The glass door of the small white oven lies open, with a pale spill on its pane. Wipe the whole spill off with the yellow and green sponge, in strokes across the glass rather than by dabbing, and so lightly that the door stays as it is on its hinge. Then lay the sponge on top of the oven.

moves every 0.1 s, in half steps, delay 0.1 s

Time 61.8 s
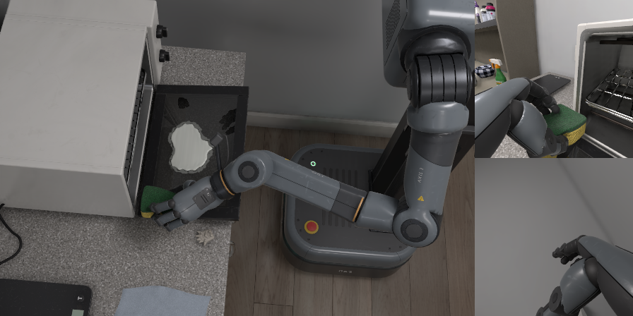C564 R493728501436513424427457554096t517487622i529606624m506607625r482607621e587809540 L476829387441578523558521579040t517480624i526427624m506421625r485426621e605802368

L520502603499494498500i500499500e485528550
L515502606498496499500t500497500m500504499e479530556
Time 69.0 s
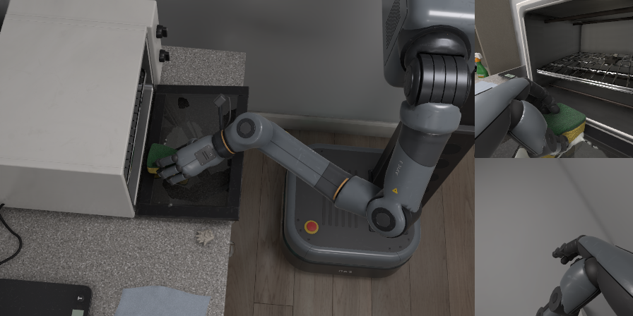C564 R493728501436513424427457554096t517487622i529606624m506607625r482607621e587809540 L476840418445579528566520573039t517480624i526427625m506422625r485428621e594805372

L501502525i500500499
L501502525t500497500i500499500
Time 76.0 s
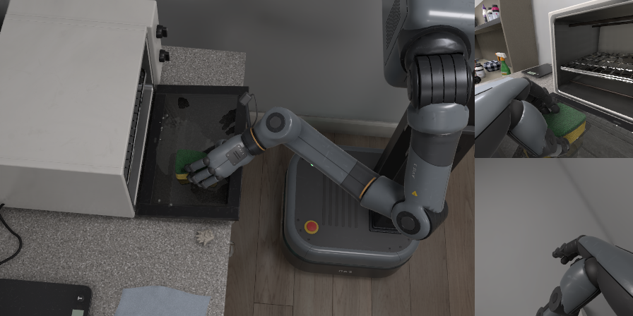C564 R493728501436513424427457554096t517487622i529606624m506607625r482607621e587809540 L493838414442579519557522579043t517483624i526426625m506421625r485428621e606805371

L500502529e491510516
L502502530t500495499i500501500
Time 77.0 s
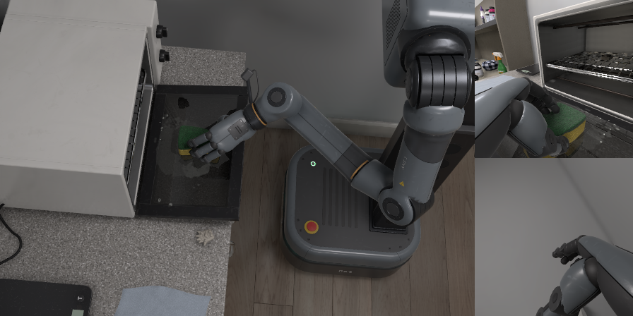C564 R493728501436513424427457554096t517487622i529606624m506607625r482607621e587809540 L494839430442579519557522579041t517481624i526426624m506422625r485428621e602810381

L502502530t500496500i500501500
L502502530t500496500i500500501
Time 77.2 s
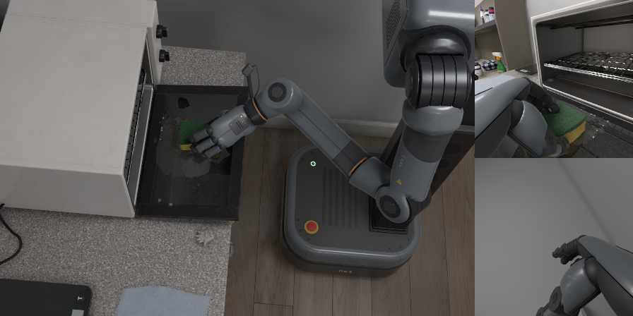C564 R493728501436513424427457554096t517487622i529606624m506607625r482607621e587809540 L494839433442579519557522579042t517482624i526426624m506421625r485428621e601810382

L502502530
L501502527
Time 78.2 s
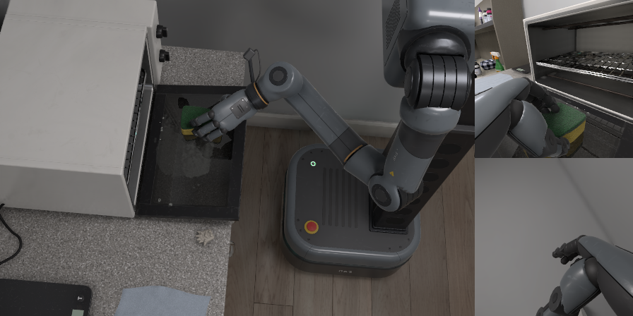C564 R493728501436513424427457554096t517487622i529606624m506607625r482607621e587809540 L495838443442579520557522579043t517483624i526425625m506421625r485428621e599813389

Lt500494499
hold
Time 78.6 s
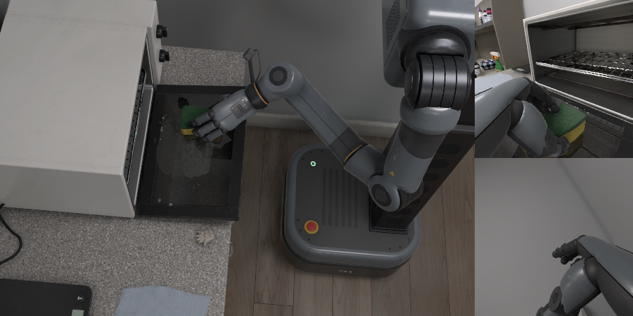C564 R493728501436513424427457554096t517487622i529606624m506607625r482607621e587809540 L495838443442579520557522579043t518482623i526425625m506421625r485428621e599813389

L478470519
L459482545500494500500e448504546
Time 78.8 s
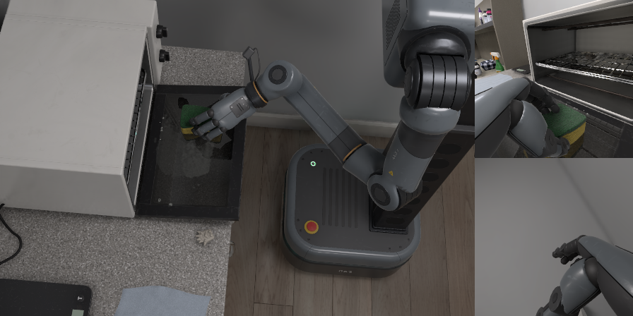C564 R493728501436513424427457554096t517487622i529606624m506607625r482607621e587809540 L494837444442579519556522580044t517484624i526426625m506422625r485428621e598813390

L445500566500492500500e425502563
L438510575498492499500e421496570
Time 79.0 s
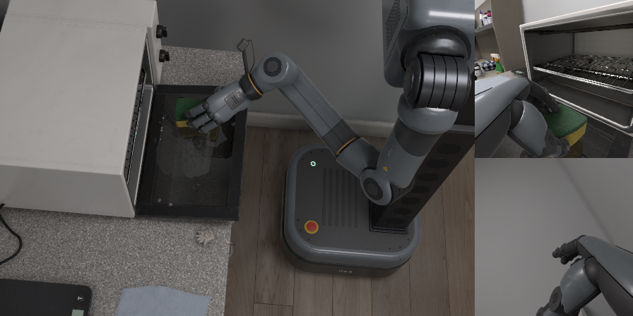C564 R493727501436513424427457554096t517487622i529606624m506607625r482607621e587809540 L490834448442579518555522581044t517485624i526426625m506422625r485428621e593814395

L447516565498492499500e435492565
L472526536
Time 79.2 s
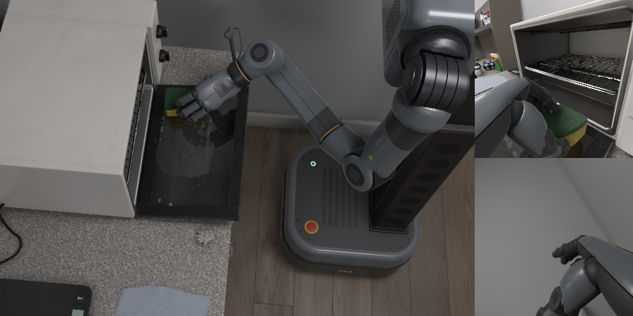C564 R493728501436513424427457554096t517487622i529606624m506607625r482607621e587809540 L483836456442580516552522582044t517485624i526426625m506422625r485428621e584813403

L495532505
L501520482
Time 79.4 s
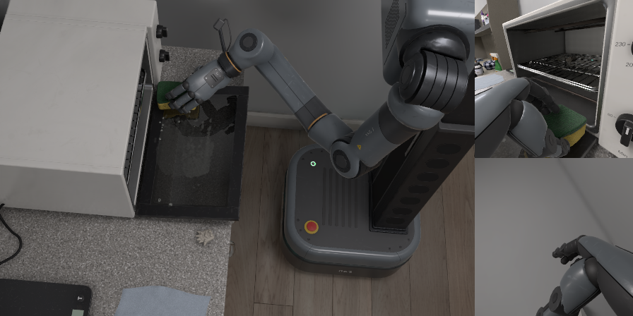C564 R492728502436513424427457554096t517487622i529606624m506607625r482607621e587809540 L479838461441580514551522583044t517485624i526426625m506422625r485428621e579812408

L500508471
L497504466
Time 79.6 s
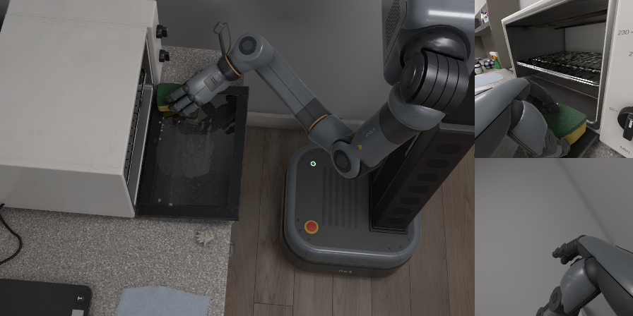C564 R493728501436513424427457554096t517487622i529606624m506607625r482607621e587809540 L479840460441579515551522583045t517485624i526426625m506422625r485428621e580813407

L494504467
L494504467
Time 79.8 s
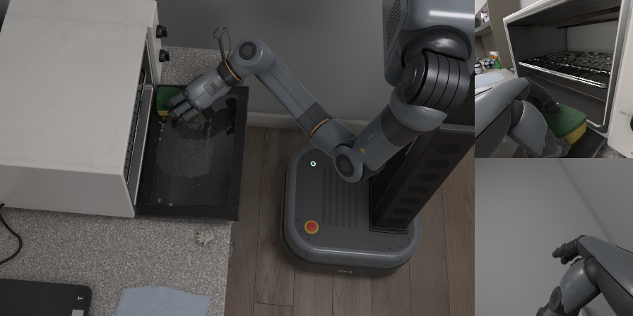C564 R493728501436513424427457554096t517487622i529606624m506607625r482607621e587809540 L479840457441579515551522583044t517485624i526426625m506422625r485429621e581813405

L497504464
L499502465
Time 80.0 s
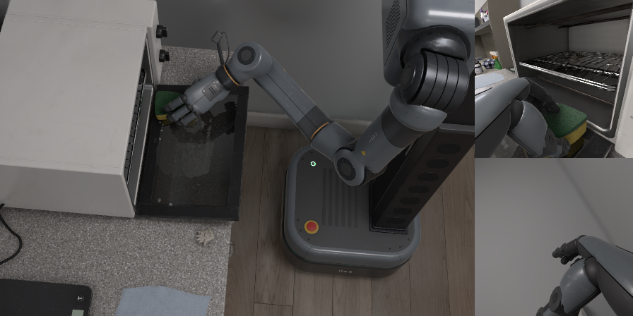C564 R493728501436513424427457554096t517487622i529606624m506607625r482607621e587809540 L478841454441580515551522583044t517485624i526426625m506422625r485429621e581813403

L497502466
L495502465
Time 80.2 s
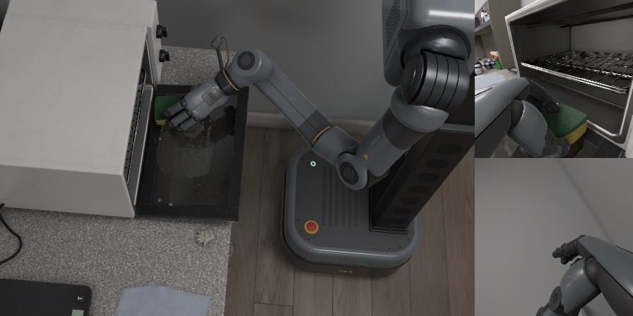C564 R493728501436513424427457554096t517487622i529606624m506607625r482607621e587809540 L478841450441580515551522583044t517485624i526426625m506422625r485429621e583813400

L495502464500498500500e503496474
L497504466
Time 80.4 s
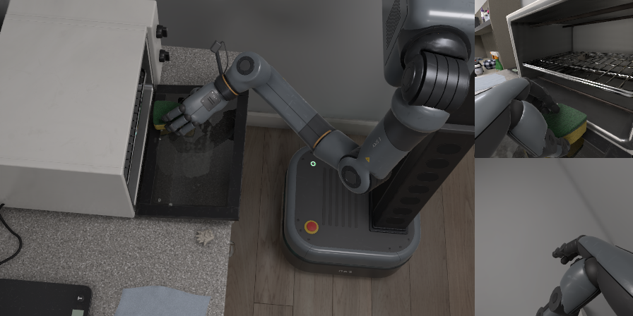C564 R493728501436513424427457554096t517487622i529606624m506607625r482607621e587809540 L477841447441580515551522583044t517485624i526426625m506422625r485429621e583813398

L499502467
L499502465
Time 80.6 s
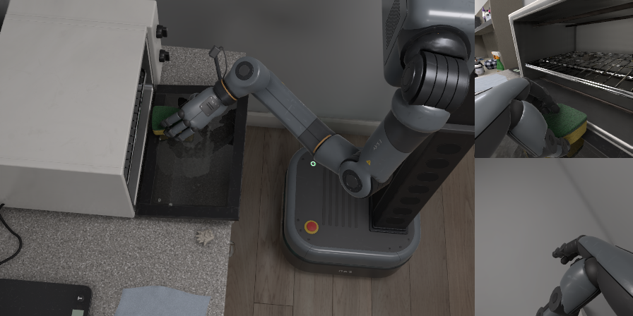C564 R493728501436513424427457554096t517487622i529606624m506607625r482607621e587809540 L477841443441579515550522583044t517485624i526426625m506422625r485429621e583812396

L497502464
L497502464
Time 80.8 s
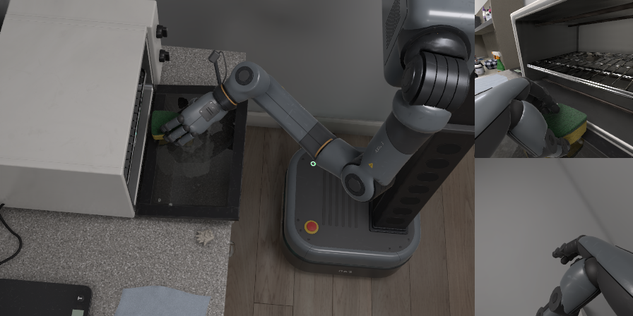C564 R493728501436513424427457554096t517487622i529606624m506607625r482607621e587809540 L477841440441579515550522583044t517485624i526426625m506422625r485429621e585812393

L497502464
L497502464
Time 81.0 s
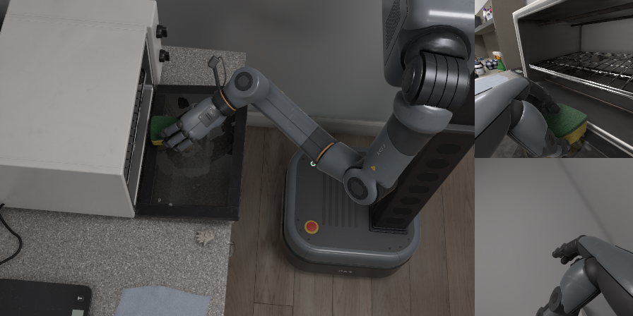C564 R493728501436513424427457554096t517487622i529606624m506607625r482607621e587809540 L476841436441579515550522584044t517485624i526426625m506422625r485429621e585812391

L497502464
L497502464
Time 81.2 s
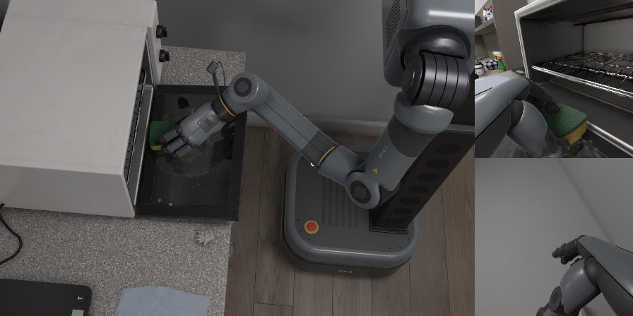C564 R493728501436513424427457554096t517487622i529606624m506607625r482607621e587809540 L476841433441579515550522584044t517485624i526426625m506422625r485429621e586811389

L499502465e507492475
L500502463
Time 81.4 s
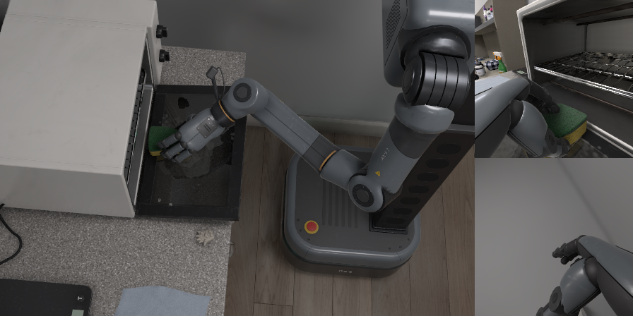C564 R493728501436513424427457554096t517487622i529606624m506607625r482607621e587809540 L476841429441579515550522583044t517485624i526426625m506422625r485429621e587811387

L497502464
L497502464
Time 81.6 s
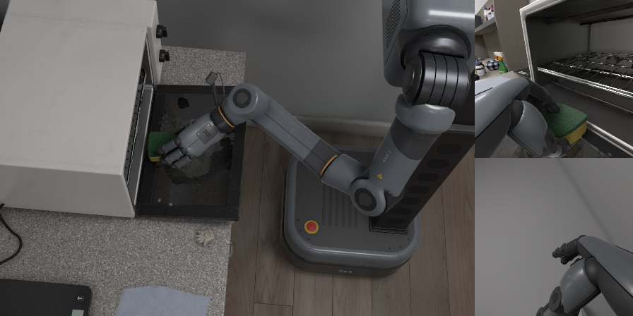C564 R493728501436513424427457554096t517487622i529606624m506607625r482607621e587809540 L475841425441579515550522584044t517485624i526426625m506422625r485429621e588810384

L499502465
L499502465
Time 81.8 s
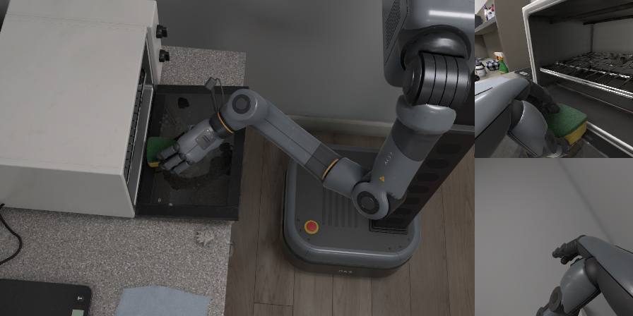C564 R493728501436513424427457554096t517487622i529606624m506607625r482607621e587809540 L475841422441579515550522584044t517485624i526426625m506422625r485429621e589809383

L498502462
L498502462
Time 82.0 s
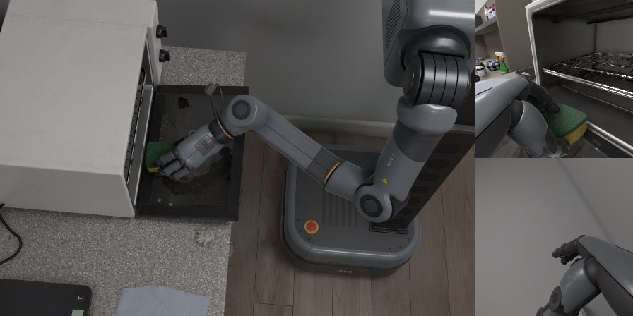C564 R493728501436513424427457554096t517487622i529606624m506607625r482607621e587809540 L475841418441579515550522584044t517485624i526426625m506422625r485429621e590809381

L499502465e504490478
L499502465
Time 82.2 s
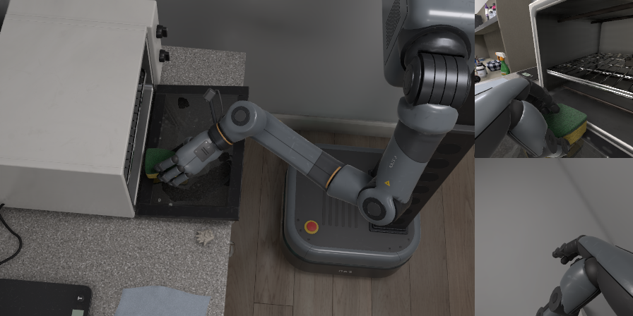C564 R493728501436513424427457554096t517487622i529606624m506607625r482607621e587809540 L475841414441579515550522584044t517485624i526426625m506422625r485429621e591808379

L497502464
L497502464
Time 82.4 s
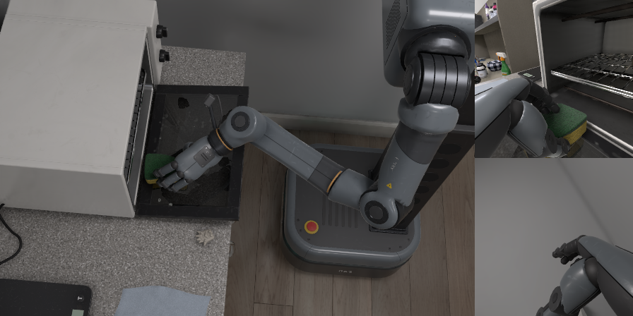C564 R493728501436513424427457554096t517487622i529606624m506607625r482607621e587809540 L474841411441579514550522584044t517485624i526426625m506422625r485429621e591807376

L499502465
L499500465500498500500
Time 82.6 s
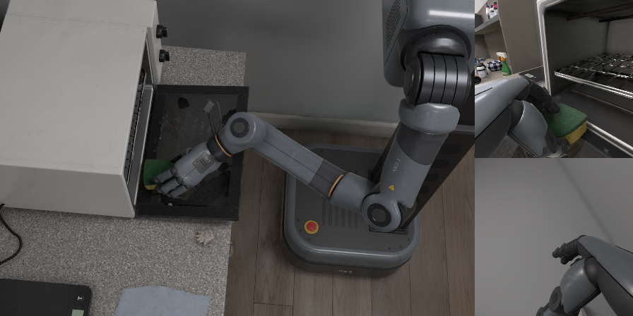C564 R493728501436513424427457554096t517487622i529606624m506607625r482607621e587809540 L474841407441579515550522584044t517485624i526426625m506422625r485429621e592806375

L501500465
L507500467e512488478
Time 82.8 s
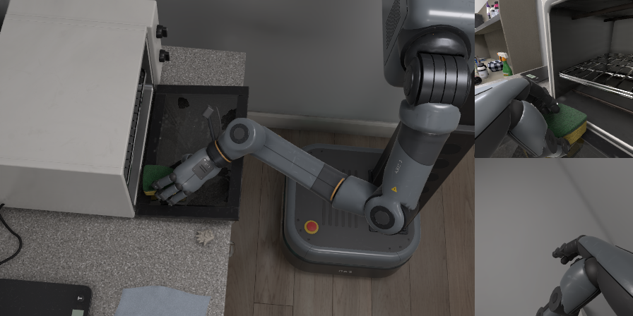C564 R493728501436513424427457554096t517487622i529606624m506607625r482607621e587809540 L474841403441579514550522584044t517485624i526426625m506422625r485429621e593805373

L514500471
L520498479
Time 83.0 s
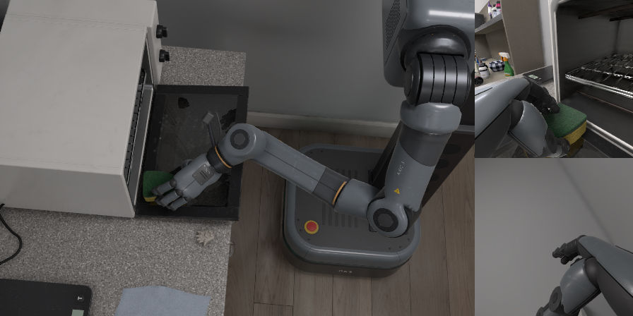C564 R493728501436513424427457554096t517487622i529606624m506607625r482607621e587809540 L474841400441579514550522584044t517485624i526426625m506422625r485429621e594804371

L527498484
L531498492
